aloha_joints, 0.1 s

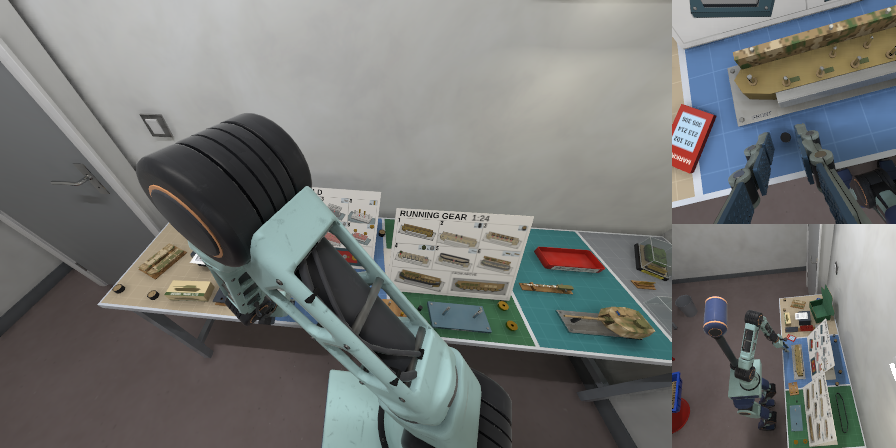R joints -66 40 -1 126 99 -22 -36, 302 338 53, 42 -1 -91, 0 -100 1, 29. Torso joints 408. Base. Head 6 46. Camera 0 142 746, 69 7 -72, 10 -100 0
[-1.159, 0.692, -0.017, 2.205, 1.728, -0.388, -0.634, 0.21, 0.408, 0.000, 0.000, 0.000, 0.099, 0.800]

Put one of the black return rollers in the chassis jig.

[-1.182, 0.746, -0.045, 2.195, 1.631, -0.364, -0.522, 0.21, 0.408, 0.000, 0.000, 0.000, 0.099, 0.800]
